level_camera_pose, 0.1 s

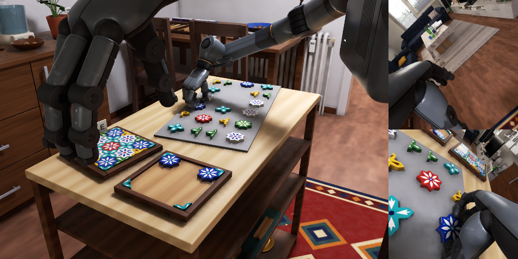R 3 491 1209, 0 100 0, -67 0 -74, 27, tips 17 17 108, 27 76 109, 6 44 75, -13 40 66. L -66 123 289, 0 100 -1, 63 0 77, 96, tips 17 13 122, 29 -106 123, 6 -107 125, -18 -107 121. Base. Camera 1285, -1 44 90, 100 1 0
R501623552500600500433500426027t500500500i500500500m500500500r500500500 L483531322500600499563500577096t500500500i500500500m500500500r500500500 B500500500

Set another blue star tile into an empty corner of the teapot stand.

R501623552500600500433500426024t500501500i500499500
